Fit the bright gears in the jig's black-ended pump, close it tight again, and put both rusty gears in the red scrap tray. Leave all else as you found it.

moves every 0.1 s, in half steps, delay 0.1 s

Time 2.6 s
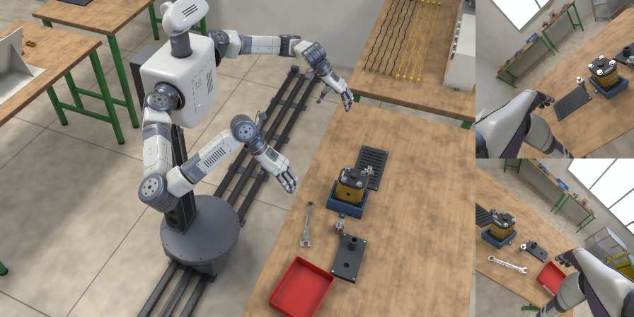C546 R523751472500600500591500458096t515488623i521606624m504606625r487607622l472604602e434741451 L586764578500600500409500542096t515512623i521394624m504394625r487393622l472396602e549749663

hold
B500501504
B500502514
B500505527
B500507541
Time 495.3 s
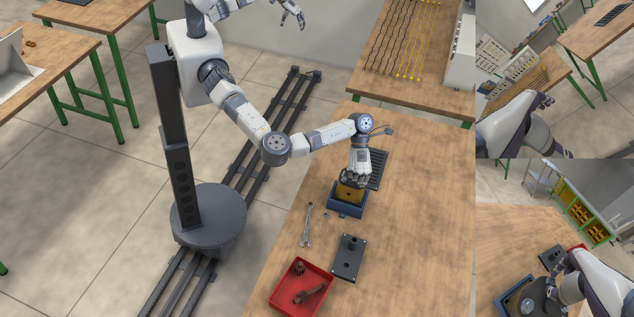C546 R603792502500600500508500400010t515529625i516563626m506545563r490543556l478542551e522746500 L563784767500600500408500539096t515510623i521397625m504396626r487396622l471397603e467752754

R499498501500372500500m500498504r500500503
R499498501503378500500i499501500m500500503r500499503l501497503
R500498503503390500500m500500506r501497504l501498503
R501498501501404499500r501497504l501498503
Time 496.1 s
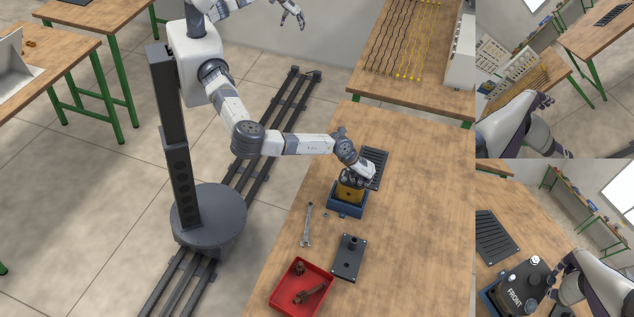C546 R602792502499600499600501496012t515528625i515566626m506544571r490539563l478538557e500722488 L563784767500600500408500539096t515510623i521397625m504396626r487396622l471397603e467752754

R501498499501428499500m500500502r500501501
R503498500501424499500r500501501
R501500501501418499500l500501501
R501500501500406500500r499501501
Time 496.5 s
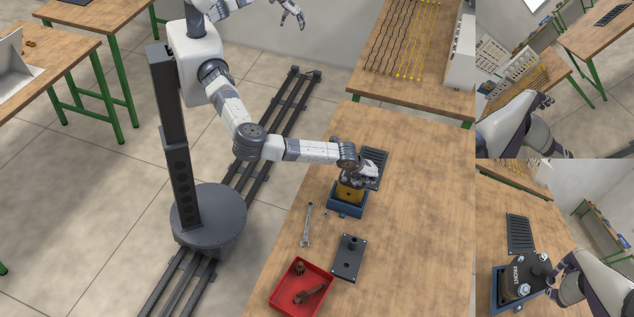C546 R603792501499600499590501544012t515528625i515566626m506543574r491540565l479538559e503726488 L563784767500600500408500539096t515510623i521397625m504396626r487396622l471397603e467752754

R503502500500392500500t500502500i500497500e587578545
R503502500500390500500t500506500i501493500
R503500503500406500500i501495500
R498502504499434501500t500505500i500499499
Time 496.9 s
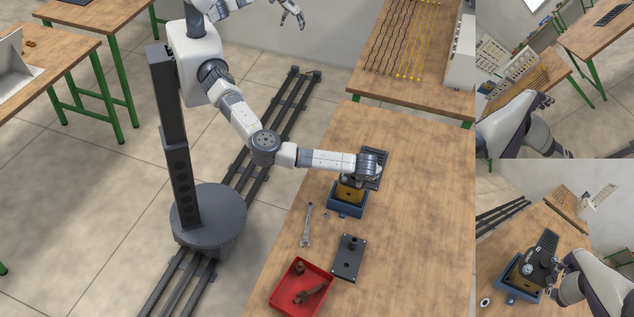C546 R603792501501600500542500591009t515530625i515564626m506543574r490540566l479539560e518740496 L563783767500600500408500539096t515510623i521397625m504396626r487396622l471397603e467752754

R496500501497458503500t501503499i501493498
R497500500497480503500t501509497i502489497m500500497r500500497l500500498
R499500499497496503500t501514495i502485495
R500500497499520501500i502486495m500500497r500500497l501500497
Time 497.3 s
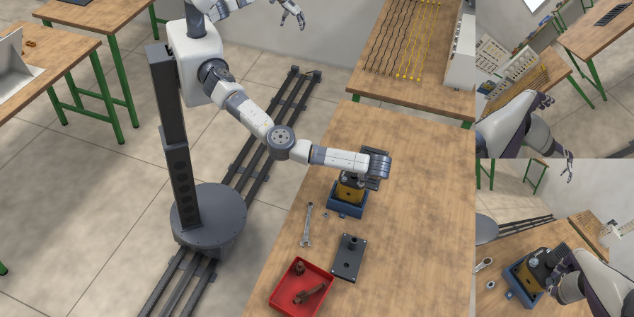C546 R603792502501600500510500599005t515532625i516561625m506543574r490540566l479539560e529743504 L563784767500600500408500539096t515510623i521397625m504396626r487396622l471397603e467752754

R500500497499548501500t501514495i502485495m500500497r500500497
R497500497500580500500m500500497l501501498
R499498496499608499500m500500497r500500497l500500498
R497498497500612497500
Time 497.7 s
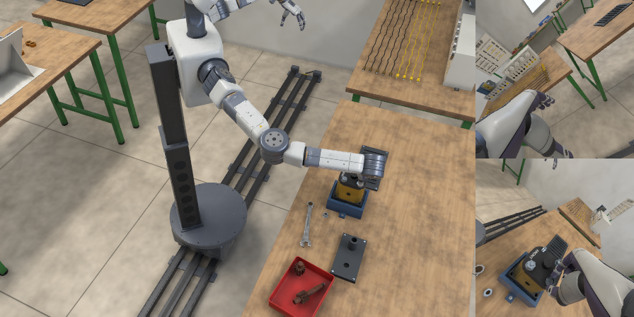C546 R603792502499600499537501593004t515533624i516559625m507544569r490540561l479540556e520742497 L563784767500600500408500539096t515510623i521397625m504396626r487396622l471397603e467752754

R499500499500602497500m500500497r500501497l500500498
R499500499501590499500
R499500499501582499500t503513496m500500497r500501498l501501498e461452487
R497500497500576500500
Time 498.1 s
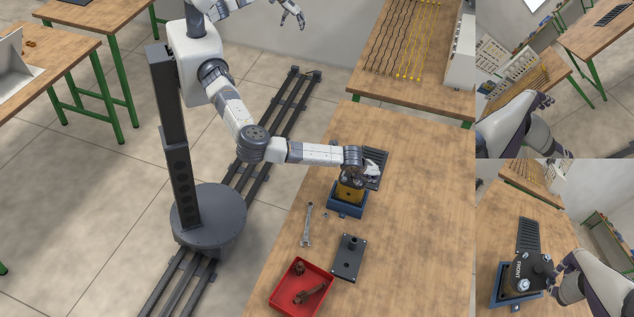C546 R603792502499600499588501547004t514533624i516560626m507544566r490541558l478540553e504727489 L563784767500600500408500539096t515510623i521397625m504396626r487396622l471397603e467752754

R497500497499572499500
R497500500499572499500m500501498r500501499l500501499
R497500500499576499500
R497500500500580500500
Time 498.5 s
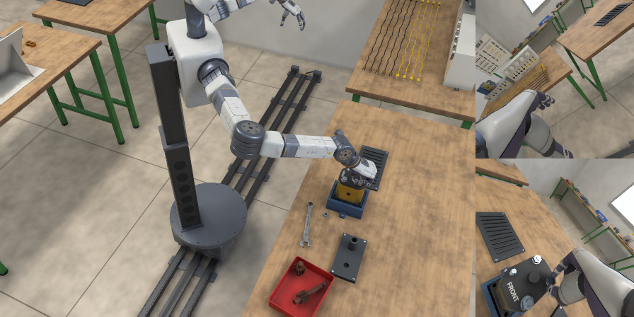C546 R603792502500600500600500499004t515533624i515560626m507544564r490541557l479541552e500722488 L563784767500600500408500539096t515510623i521397625m504396626r487396622l471397603e467752754

R497500500500584500500r499501499
R497500500499596499500
R499500501497614500500
R500500500497626500500e582598542
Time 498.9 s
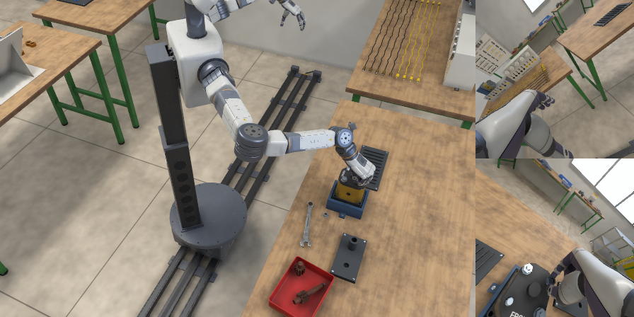C546 R603792502500600501588500453004t515533624i515560626m507545563r490542556l478542552e504728489 L563784767500600500408500539096t515510623i521397625m504396626r487396622l471397603e467752754

R500500500500630500500
R500500500499630501500
R499500501499626501500t502512497i502488496
R497500503497584503500t501505499i501495499
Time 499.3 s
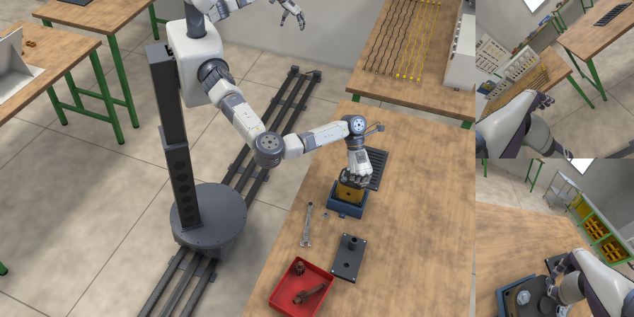C546 R603792502501600501513501401005t515532624i516559625m507545562r489543556l478542551e520745498 L563784767500600500408500539096t515510623i521397625m504396626r487396622l471397603e467752754

R500500503499528501500t501500500i500501500e520506519
R499500501499470501500t500497500i499503500
R499500499500428500500t500495500i499504500
R499500499500400500500t500496500
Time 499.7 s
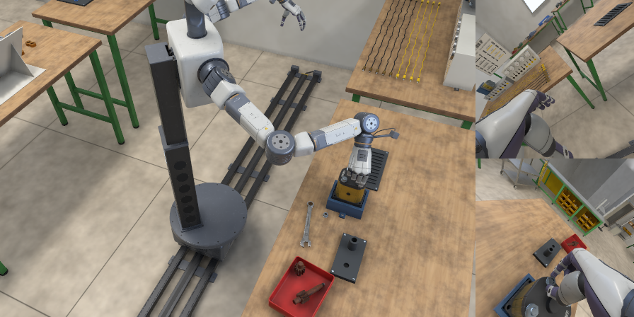C546 R603792502500600500485500401007t515531624i515562626m507545562r489543556l478542551e527749504 L563784767500600500408500539096t515510623i521397625m504396626r487396622l471397603e467752754

R500498497500384500500t501499500i500503500m500500501r500500501l500500501
R500498500500376500500m500499505r500500503
R500498500500372500500t501500500m500499504r500499504l501498505
R499496501501384499500t500499500m500499507r500498507l500499504
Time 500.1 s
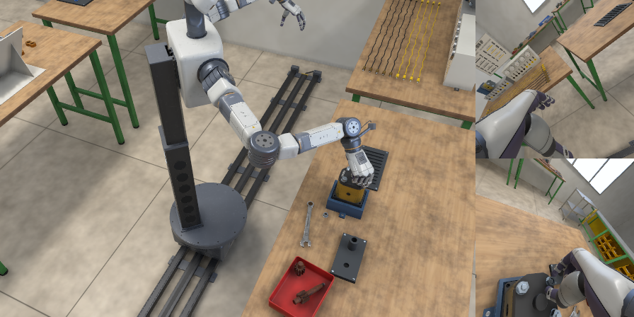C546 R603792502499600499557500418012t515528624i515565626m507544564r490542557l478542552e511737492 L563784767500600500408500539096t515510623i521397625m504396626r487396622l471397603e467752754

R500496500501398499500l500499502
R501498499503408500500m500500503r500500503l500500502
R503500497503418500500m499500502r500500502
R503498497503424497500m499500502
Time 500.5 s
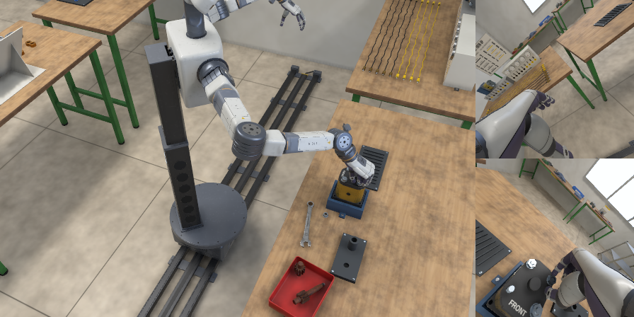C546 R602792502498600499597501476012t515527624i515566626m507543571r490541564l478540556e501723488 L563784767500600500408500539096t515510623i521397625m504396626r487396622l471397603e467752754

R503498497501430499500m500500502l501500501
R503498497501430499500m500500502r500500501
R503498500501424499500l500500501
R503498500501420499500
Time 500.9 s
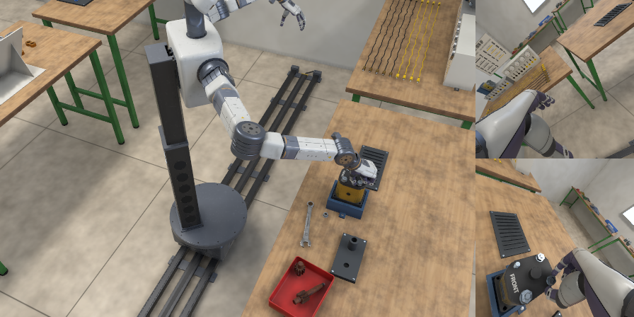C546 R603792502499600499597501526012t515527624i515566626m506543573r490540566l479540558e501724488 L563784767500600500408500539096t515510623i521397625m504396626r487396622l471397603e467752754

R503500500500416500500l500499501
R501500501500400500500
R500502500500388500500t499505500i500493500m500501501e597576555
R501502501500396500500
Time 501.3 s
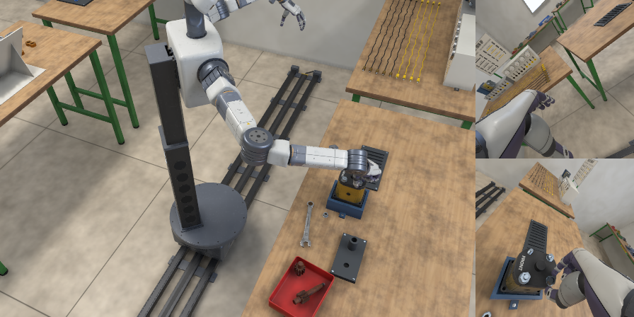C546 R603792501500600499566501575012t515527624i515566626m506543574r490540566l478539559e510735491 L563784767500600500408500539096t515510623i521397625m504396626r487396622l471397603e467752754

R501500501499418501500t500505500i500497499
R499500501499446501500t500504500
R497500500499470501500t500503499i501493498
R497500500499486501500t501508497i502488497m500500497r500500498l501500498
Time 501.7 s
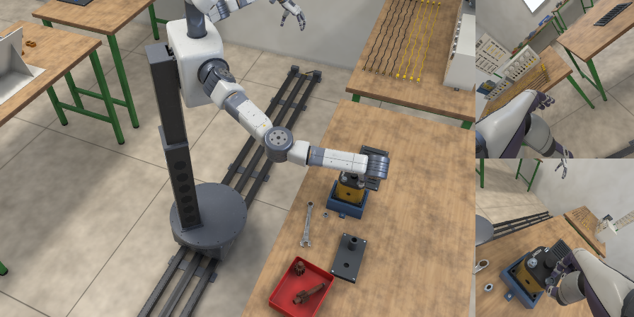C546 R603792502501600501514499599006t515531625i515562625m506544575r490540566l478539559e528743503 L563784767500600500408500539096t515510623i521397625m504396626r487396622l471397603e467752754

Rt502514495i503484495r500500497
Rm500500497l501501497
Rm500500497r500500497
Rm500500497r500500497l501501498
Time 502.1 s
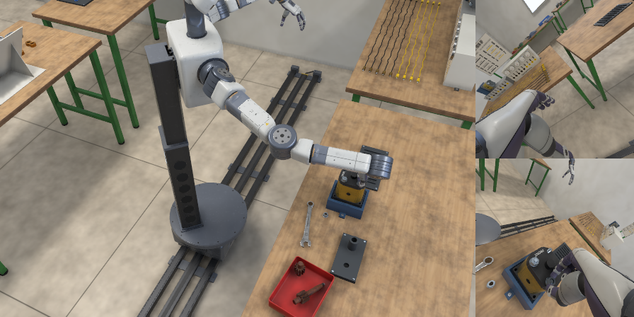C546 R603792502500600500508500600004t515532624i516559625m506544572r490540564l479539557e530743505 L563784767500600500408500539096t515510623i521397625m504396626r487396622l471397603e467752754

Rm500500497r500500497l500500498
hold
R499500499499504501500m500500497r500501497l500500498
R499500499499512501500
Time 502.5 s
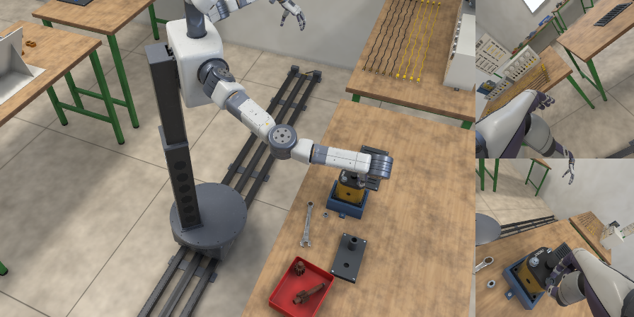C546 R603792502500600500508500600004t515532624i516559625m506544568r490540560l479540554e530743505 L563784767500600500408500539096t515510623i521397625m504396626r487396622l471397603e467752754

R497500497500536500500i502485495m500500497r500501497l500501498
R499500496499564499500
R497500494499596499500m500500497r500501498l500501499
R497500497500612500500
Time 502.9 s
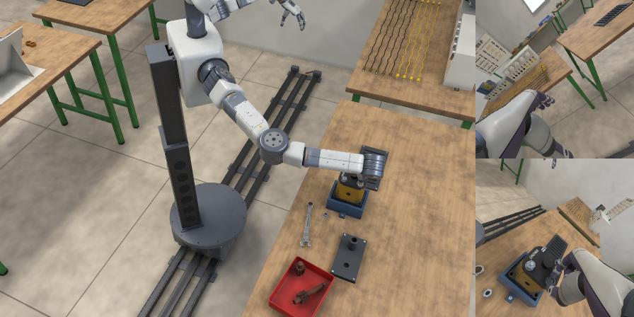C546 R603792502500600499537501593004t514533624i517559626m506544565r490541557l478541552e522742499 L563784767500600500408500539096t515510623i521397625m504396626r487396622l471397603e467752754

R497500497501606499500
R499500499501594499500
R497500497500586497500
R496500498500580497500
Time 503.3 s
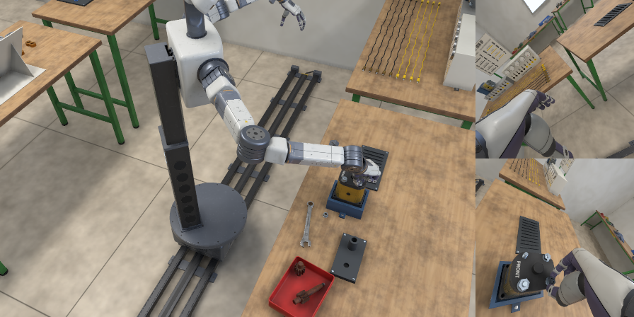C546 R603792502499600499588501548004t514533624i517560626m506544563r490542556l478541551e505729489 L563784767500600500408500539096t515510623i521397625m504396626r487396622l471397603e467752754

R496500498500574497500t504512496m500501500r500501499e478472493
R497502500500572500500
R497500500500574500500
R496502501500578500500
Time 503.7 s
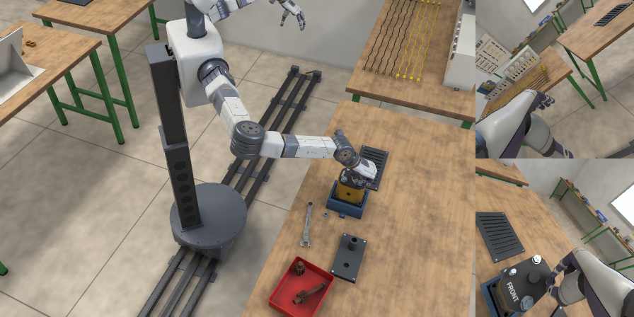C546 R603792502500600500600500499004t515533624i516560626m507545563r490543556l478541551e500723488 L563784767500600500408500539096t515510623i521397625m504396626r487396622l471397603e467752754

R499500501499582499500
R499500501499588499500
R499500501500604500500
R499500501500620500500
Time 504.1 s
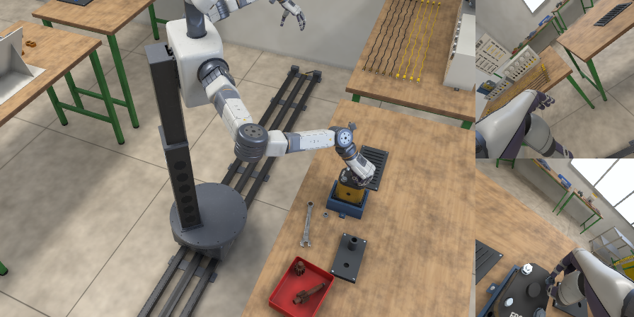C546 R603792501500600500583500445004t516533624i517560626m507545563r490543556l478541551e503726488 L563784767500600500408500539096t515510623i521397625m504396626r487396622l471397603e467752754

R499500501500628500500
R500500503499632501500
R500500503499628501500
R498500504499608501500t502509498i501492497e585546571
